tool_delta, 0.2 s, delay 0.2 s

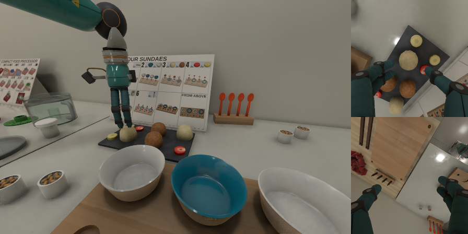R 528 -125 -72, 22 97 15, -94 25 -22, 112, tips 0 -65 145, 12 64 147, -12 63 147. L -148 142 349, 1 100 0, -24 0 97, 59, tips 0 39 145, 12 -37 146, -12 -37 146. Base. Head 16 22. Camera 222, 0 37 93, 100 0 0

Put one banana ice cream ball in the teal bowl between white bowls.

R500500500500500500501t500500500i500500500m500500500 L500498517500500500501t500499500i500500500m500500500
